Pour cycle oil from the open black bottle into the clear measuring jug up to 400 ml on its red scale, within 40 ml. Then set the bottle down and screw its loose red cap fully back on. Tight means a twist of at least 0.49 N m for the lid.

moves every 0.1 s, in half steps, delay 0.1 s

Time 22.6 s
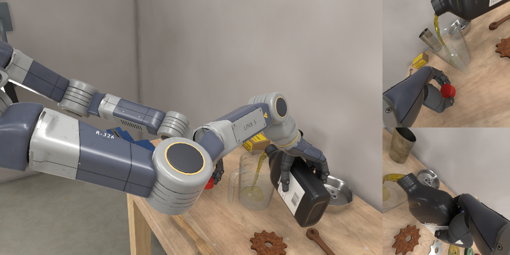C530 R571635418506598480593502538049t518508625i522573626m504572626r488572621l473570609e495583354 L518664455500600500417500444030t515477624i524431625m505431625r490458556l478459551e423609473

hold
R493494502500498500500
R493496502 L496496499
R494498500498500499500
R496496501496500499500
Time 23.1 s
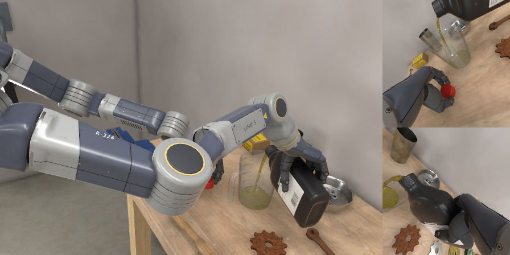C530 R571636418507598480592502539049t518508625i520573626m503572626r487571621l473569609e495583354 L518664455500600500417500444030t515477624i524431625m505431625r490458556l478459551e423609473

R495494503496500499500 L496498501
R496490501497500497500
R494490500495500497500
R494490500
R496490501498500499500
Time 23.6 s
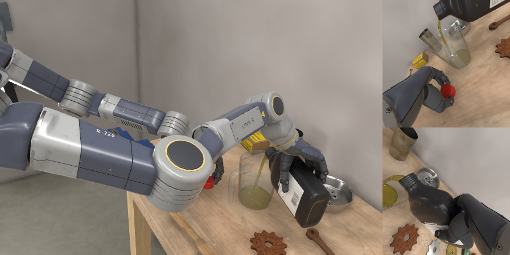C530 R571636418508597476592502539049t518508625i520573626m503572626r487571621l473569609e495583356 L518664455500600500417500444030t515477624i524431625m505431625r490458556l478459551e423609473

hold
hold
R494494500
hold
hold
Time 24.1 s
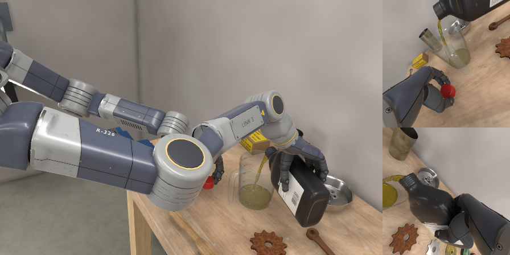C530 R571635418509596475592502539049t518508625i520573626m503572626r487571621l473569609e495583356 L518664454500600500417500445030t515477624i524431625m505431625r490458556l478459551e423609473

R494492500498500499500
R494492500496500499500 L496498501498500499500
R495490503494500498500
R495490503
R493490502497500497500e502490509
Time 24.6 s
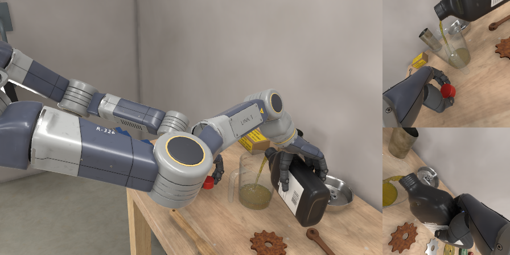C530 R571635418509596472592502538049t519508625i520573626m503572626r487571621l473569609e496582357 L518664455500600499417499444030t515477624i524431625m505431625r490458556l478459551e423609473

R494490500495500497500e501490511
Re501494513
R496490501496500499500
Lt503464486i497520493m501518493r500499499
hold
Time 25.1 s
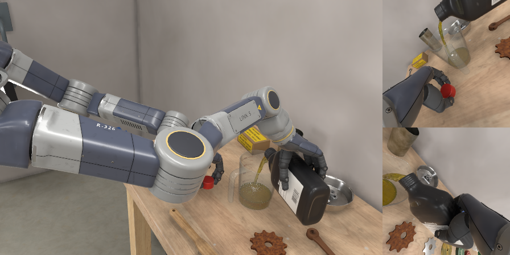C530 R571634418511594468592502538049t519508625i520573626m503572626r487571621l473569609e496581358 L518664454500600499417499445030t515477624i524431625m505431625r490458556l478459551e423609473

hold
hold
R496492501499500498500 L496498501502500501500
R496490501
R495490503496500499500
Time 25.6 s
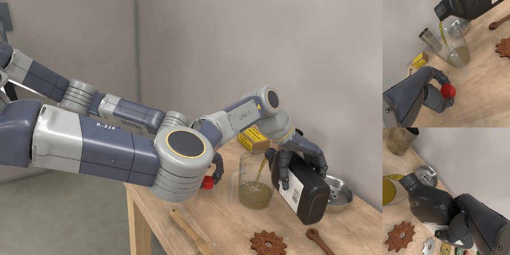C530 R571634418512594468592502538049t519508625i520573626m503572626r487571621l473569609e496580359 L518664455499600500417499445031t515477624i524431625m507431625r490457556l478459551e423609473

R495490503496500499500
R493490502496500499500
R494492500496500499500
R496492501495500497500
R496492501
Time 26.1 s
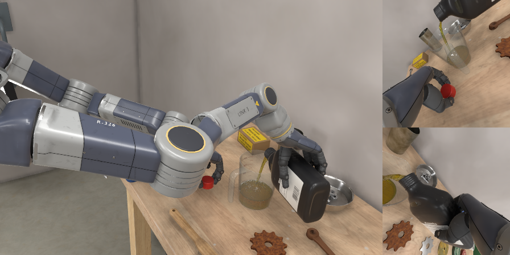C530 R571633419513592464592502538049t519508625i520573626m503572626r487571621l473569609e496580360 L518664455499600500417500444031t515477624i524431625m507431625r490457556l478459551e423609473

R496492501498500499500
hold
hold
hold
R494494500 L498496499501500498500t504463486i497520494l500499500
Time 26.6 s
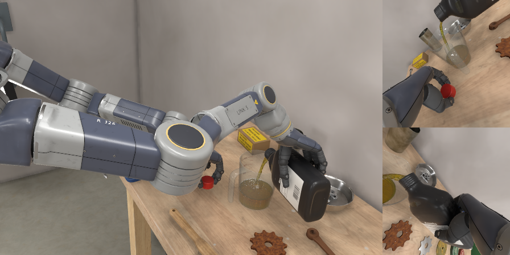C530 R571632419513592462592502538049t519508625i520573626m503572626r487571621l473569609e496579361 L518664455499600500417500445031t515477624i524431625m507431625r490457556l478459551e423609473

R494494500499500498500
hold
R494494500498500499500
hold
R496494501
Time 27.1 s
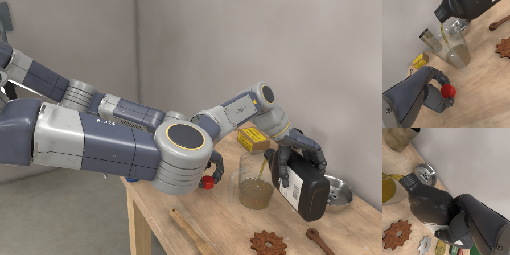C530 R571632419514591461592502538049t519508625i520573626m503572626r487571621l473569609e496579361 L518664455500600500417500445031t515477624i523431625m507431625r490457556l478458551e423609473

hold
hold
hold
L496498501
R498494501
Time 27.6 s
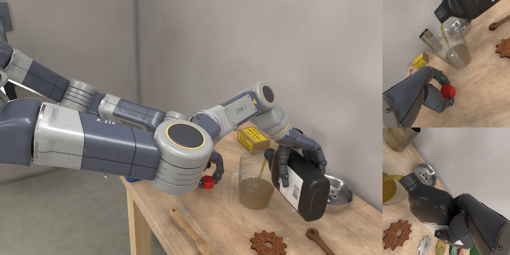C530 R571632419514591461592502538049t519508625i520573626m503572626r487571621l473569609e496579362 L518664455500600500417500445031t515477624i523431625m507431625r490457556l478458551e423609473

hold
hold
Lt505463485
hold
hold
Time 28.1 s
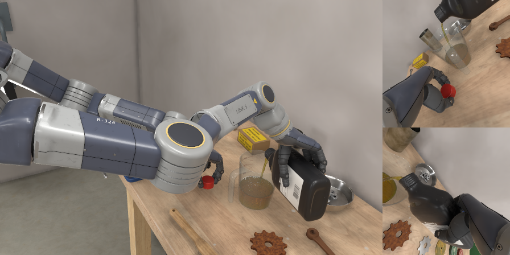C530 R571632419514591461592502538049t519508625i520573626m503572626r487571621l473569609e496579362 L518664455500600500417500445031t515477624i523431625m507431625r490457556l478458551e423609473

hold
hold
R494498498504500501500
R497506497513500505500
R498512493524500510500
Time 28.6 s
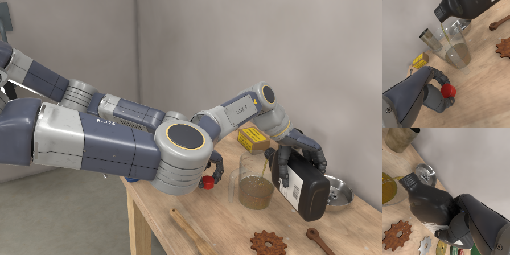C530 R571632419514592463592502538049t519508625i519573626m503572626r487571621l473569609e496579361 L518664455500600500417500445031t517477624i523431625m507431625r490457556l478458551e423609473

R498510491530500512500
R500502494534500513500
R497502497532500512500e498514475
R496504499530500512500
R495498503526500511500
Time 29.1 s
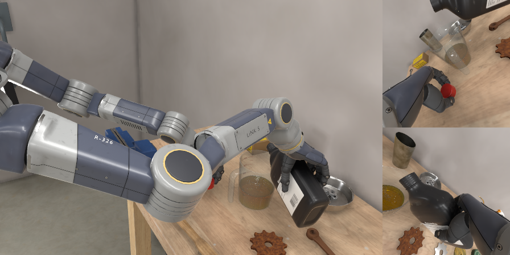C530 R571636418502600491592501539049t519508625i519573626m503572626r487571621l473569609e495584352 L518664455500600501417500445031t517477624i523431625m507431625r490457556l478458551e423609473

R495490503521500507500
R495488503511500505500
hold
hold
Lt503464486i498520493
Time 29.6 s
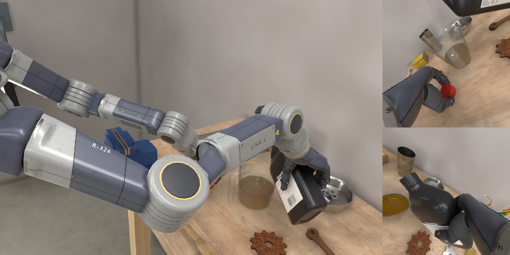C530 R571636419497600504592502539049t519508625i519573626m503572626r487571621l473569609e494587349 L518664455500600501417500444031t517477624i523431625m507431625r490457556l478458551e423609473

hold
hold
hold
hold
hold
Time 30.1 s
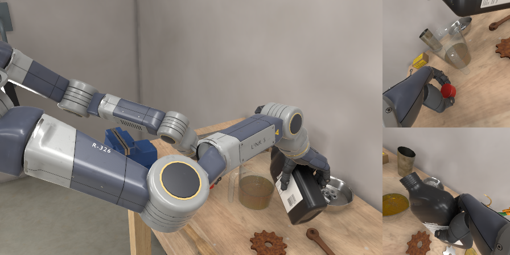C530 R571636419497600504592502539049t519508625i519573626m503572626r487571621l473569609e494587349 L518664455500600501417500445031t516477624i524431625m507431625r490457556l478458551e423609473

R470492505509504498500
R444490508517508498500
R426490508523512500500e478538449
R417488509527514501500e470544449 L491496502
R416490511531514502500e462554457 L478484513500496500500
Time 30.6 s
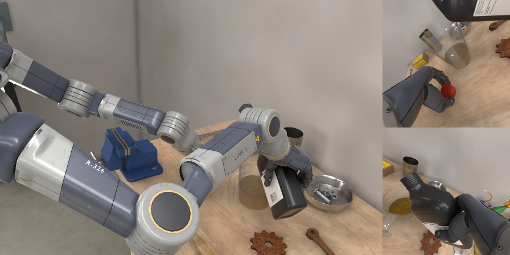C530 R559635421499598518595496532049t518508625i519573626m503572626r487571621l473569609e491593340 L518664455500600500417500445031t516477624i524431625m507431625r490457556l478458551e423609473

R420490512531514500500e457556466 L464470528498492499500
R424492513531516500500e453558475 L448458540498486499500e468506537
R428494516531516500500e448560484 L435452549500480500500e465506538
R429498519529514499500e444562494 L433448553499476502500
R431500519529514499500e437562502 L433446551499472502500
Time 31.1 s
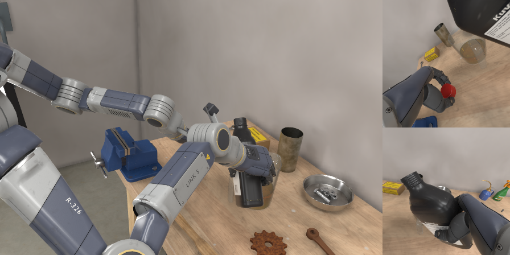C530 R539633426504588546598488515049t518508625i519573626m503572626r487571621l473569609e477610330 L506654464500600500425500434031t516477624i524431625m507431625r490457556l478458551e415611481

R436502523531514500500e431562511 L433444551500470500500
R437506527531514502500e425560520 L433446551499470502500
R438510531531514502500e418558528 L433446551501468502500
R439512536531516500500e410554535 L435442549501468502500
R440514538529516499500e405546541 L444432541499468502500
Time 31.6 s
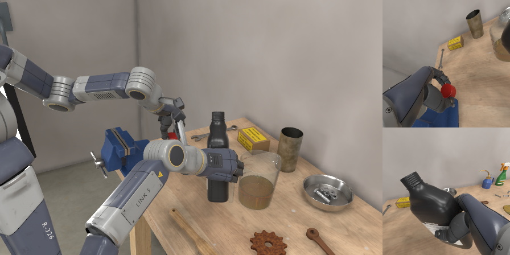C530 R522635435513571569599486496049t518508625i519573626m503572626r487571621l473569609e455628334 L488639479500600500447500415031t516477624i524431625m507431625r490457556l478458551e406612488

R444516539529514499500e406536544 L456424528500468500500
R456514534523512498500e429522535 L479432509500474500500
R466512526517508498500e455510523 L500444494499482502500e541448519
R474512522515508500500 L507450487501486502500e540394552
R473514524516508500500 L507450487502484501500e536368559
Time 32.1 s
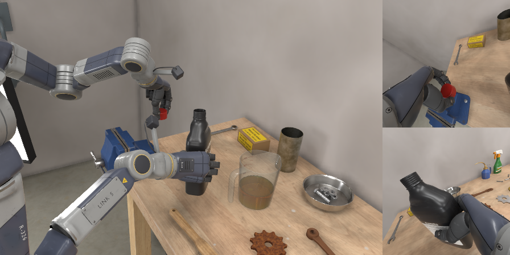C530 R510639445522554581598488482049t518508625i519573626m503572626r487571621l473569609e433636344 L482622483500600499468499405031t516477624i524431625m507431625r490457556l478458551e410605492

R459520539520510501500 L508438484500478500500e541350540
R445526554525512500500 L513422474498474501500e551338511
R439534561519508499500 L525424461499474502500e557352478
R446542556 L536438447500474500500e558384451
R465546538504502499500 L539472446498480499500e552426443
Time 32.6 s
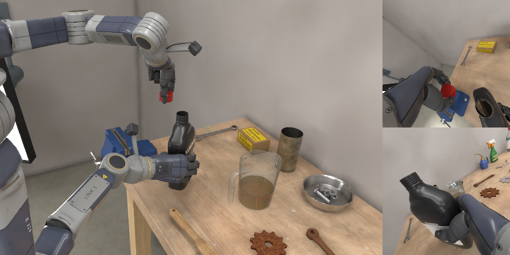C530 R497647460529540587596491472049t518508625i519573626m503572626r487571621l473569609e432637348 L487604476500600500490500400031t516477624i524431625m507431625r490457556l478458551e423565499

R483548518 L531510452498486499500e540462450
R492544506 L521524466500492500500e526476463
R494532500 L512520476500496500500e517482473
R497516497 L504510486e510492484
Rt503547487m502485495r500496500l500498500 Le503498495
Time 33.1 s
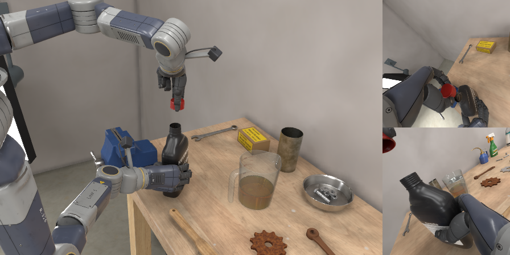C530 R494659464530538587595491471049t518508625i519573626m503572626r487571621l473569609e440636351 L494606466500600500501500400031t516477624i524431625m507431625r490457556l478458551e432552487

R499498498 L498500499
hold
hold
Rr501495499l500498500
hold
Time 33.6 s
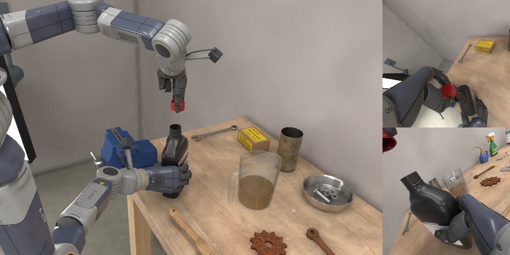C530 R494659464530539587595491471049t519508625i519573626m504572626r487570622l472569609e440636351 L494606466500600500501500400031t516477624i524431625m507431625r490457556l478458551e433552486

L497498495
hold
hold
hold
R498498499 L498500499
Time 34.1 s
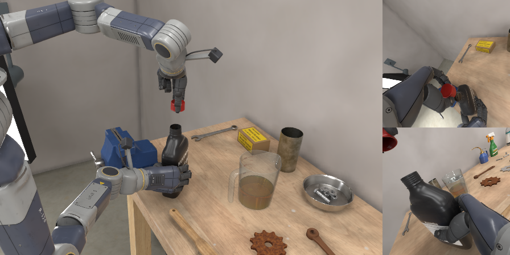C530 R494659464530539587595491471049t519508625i519572626m504571626r488570622l472568609e440636351 L494606466500600500500500400031t516477624i524431625m507431625r490457556l478458551e433552486

R498500501498500499500 L498504499e501496498
R498502501496500499500 L496508499e498492499
R496502501 L496508499e498492499
R496504499 L498506499e501492496
R499504498 L499506498e499490498
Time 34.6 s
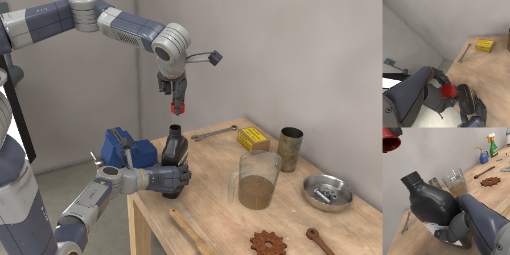C530 R494660464530540587595490471049t519508625i519572626m504571626r488570622l472568609e441635352 L494608466500600500501500400031t516477624i524431625m507431625r490457556l478458551e433551486

R499506498t500547487m500485495l501498500 L497506497e501492496
R497508497 L497508497e501494496
R499496498 L498498499e502504499
hold
hold
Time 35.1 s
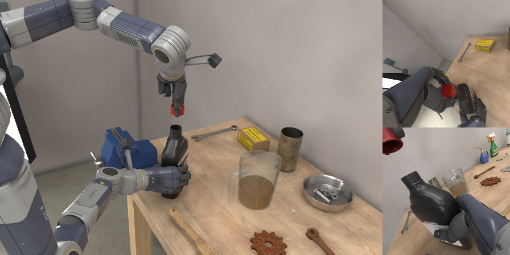C530 R494660464530540587595490471049t520508625i519572626m503571626r488569621l473567609e441635352 L494609466500600500500500400031t516477624i524431625m507431625r490457556l478458551e433549485

hold
R497498497 L497498497
hold
hold
Rt498548487 L495504497504500493500
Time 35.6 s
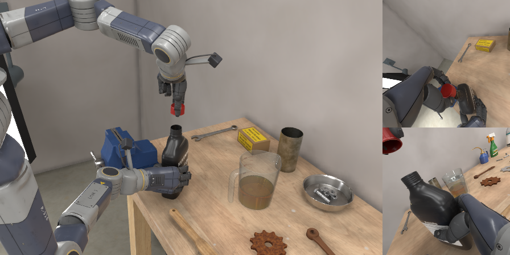C530 R494660464530540587595490471049t520508625i519572626m503571626r488569621l473567609e441635352 L494609466500600500500500400031t516477624i524431625m507431625r490457556l478458551e433549485

L491512494510500484500
L487518493518502480500
L486522492521500476500
L489526493515500481500
L493528494507500489500e505512495
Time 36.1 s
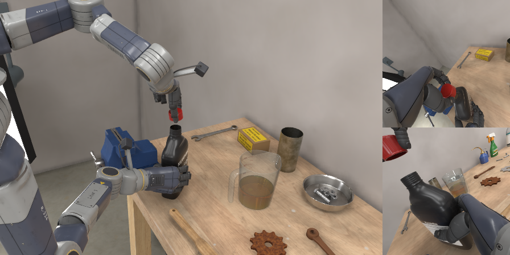C530 R494660464530540587595490471049t519508625i519572626m503571626r488570621l473567609e441635352 L493614465516598512501512401031t516477624i524431625m507431625r490457556l478458551e433551486

L497524497503500495500e502510499
L498516499e502508499
L498508499
hold
hold
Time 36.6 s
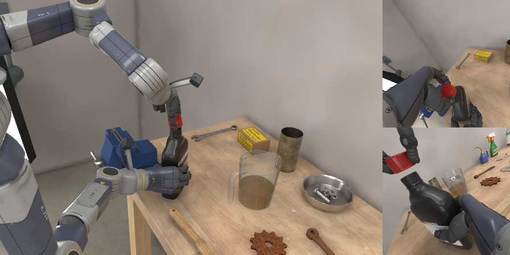C530 R494660464530540587595490471049t519508625i519572626m503571626r488569621l473567609e441635352 L493619465520597515501515401031t516477624i524431625m507431625r490457556l478458551e434553486

hold
L496502499
L494506500499500502500
L493508502
L496508501
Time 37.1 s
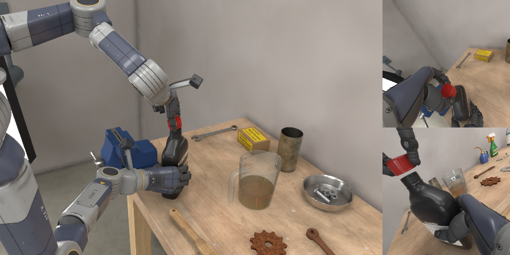C530 R494660464530540587595490471049t519508625i519572626m503571626r488569621l473567609e441635352 L492620465519597514501514401031t516477624i524431625m507431625r490457556l478458551e433554486

L498508499
L501504502
L505500505
L507498506497500503500
L505500503491500512500
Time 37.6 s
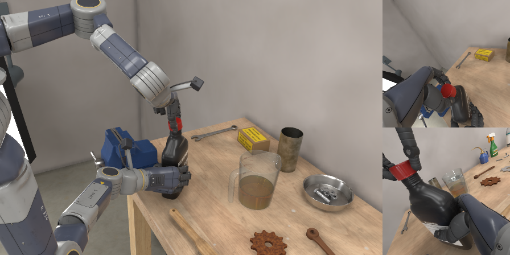C530 R494660464530540587595490471049t519508625i519572626m503571626r488569621l473567609e441635352 L493622466518597514501514401031t516477624i524432625m507431625r490457556l478458551e433555486

L505502503484500521500
L505504505481500524500
L503506505482500522500e503504497
Rt497548487m502486496 L500508500
L499508498
